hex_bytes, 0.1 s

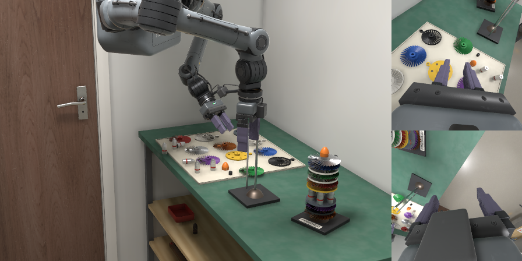R 152 584 1572, 0 100 0, -38 0 -92, 94. L 124 760 2192, 54 64 -55, -71 0 -70, 34. Base. Camera 893, 0 33 94, 100 0 0

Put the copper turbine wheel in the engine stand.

8008008008008008000007317517CE800800800A35800800800
